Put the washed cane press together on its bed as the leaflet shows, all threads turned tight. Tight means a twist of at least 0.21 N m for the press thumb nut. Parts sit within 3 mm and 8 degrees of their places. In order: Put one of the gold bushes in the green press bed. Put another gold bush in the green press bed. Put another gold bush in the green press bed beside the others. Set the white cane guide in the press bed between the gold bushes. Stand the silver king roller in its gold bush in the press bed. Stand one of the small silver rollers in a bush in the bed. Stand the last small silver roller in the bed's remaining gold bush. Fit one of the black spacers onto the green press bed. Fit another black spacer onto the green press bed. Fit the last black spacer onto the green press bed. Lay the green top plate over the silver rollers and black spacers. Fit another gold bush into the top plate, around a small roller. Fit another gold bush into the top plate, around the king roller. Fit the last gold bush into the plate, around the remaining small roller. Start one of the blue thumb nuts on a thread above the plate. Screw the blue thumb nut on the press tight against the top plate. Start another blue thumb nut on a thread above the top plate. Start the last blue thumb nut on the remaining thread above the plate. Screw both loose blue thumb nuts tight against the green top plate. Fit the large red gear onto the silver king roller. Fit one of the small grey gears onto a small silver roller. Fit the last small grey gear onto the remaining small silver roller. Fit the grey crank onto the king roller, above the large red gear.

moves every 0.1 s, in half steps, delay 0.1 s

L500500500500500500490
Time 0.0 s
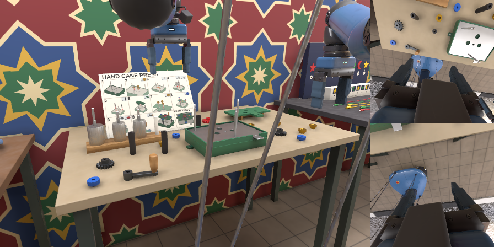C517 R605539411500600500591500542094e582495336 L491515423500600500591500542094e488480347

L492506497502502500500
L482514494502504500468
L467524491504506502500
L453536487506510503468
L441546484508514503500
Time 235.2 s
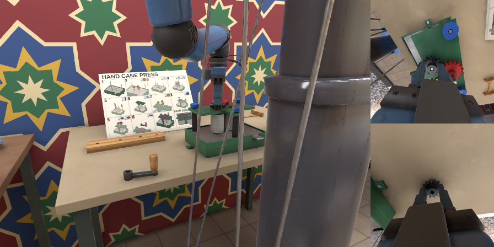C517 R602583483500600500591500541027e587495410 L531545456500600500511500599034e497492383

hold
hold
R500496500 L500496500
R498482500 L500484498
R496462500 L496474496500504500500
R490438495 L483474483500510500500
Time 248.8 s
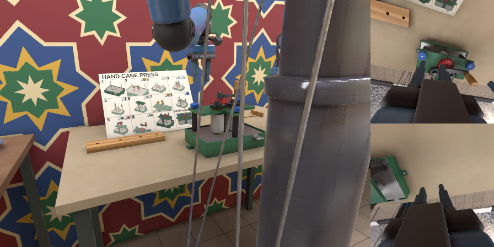C517 R600549485499600500591500541033e586495407 L514528470500600500589500545036e496488396

L407532506
L407532506
L407532506
L411532505
L421528504
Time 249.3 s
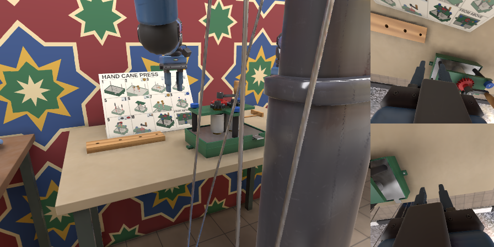C517 R600549485499600500591501541033e586495407 L488537472501600500589500545036e488489393

L434522503
L452516502
L472510502
L488504501
hold
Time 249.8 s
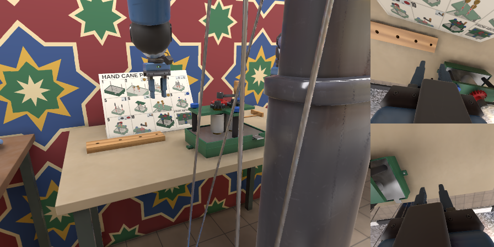C517 R600549485500600500591500541033e586495407 L474542473500600500589500545036e483489394

hold
hold
hold
hold
hold
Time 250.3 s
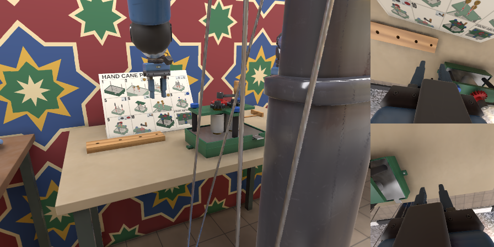C517 R600549485500600500591500541033e586495407 L474542473500600500589500545036e483489394

hold
hold
hold
hold
hold
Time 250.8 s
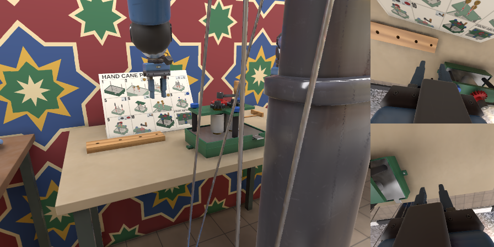C517 R600549485500600500591500541033e586495407 L474542473500600500589500545036e483489394

done
